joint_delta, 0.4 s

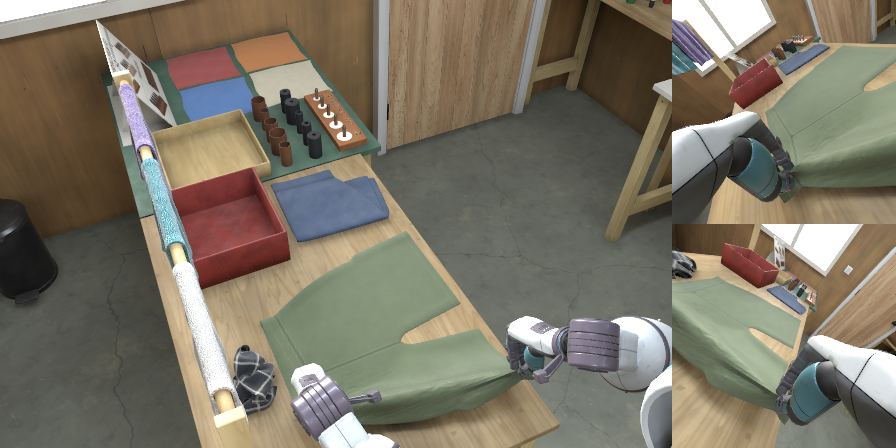R joints 34 13 -59 133 -19 -115 62, 428 57 111, 1 0 -100, 98 -21 0, 0, tips 21 47 152, 28 66 155, 5 61 154. L joints 22 28 15 109 40 -79 -14, 617 445 67, 0 -1 -100, -98 20 0, 1, tips 22 -43 154, 31 -64 155, 5 -64 154. Torso joints 495. Base. Camera 65 724 1221, 60 -38 -71, -57 -82 -4

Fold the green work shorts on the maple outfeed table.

R479417603508435495342500t503523491i501483493m502493496 L535506490499497481513499t503473490i498518492m502508496 B500500500
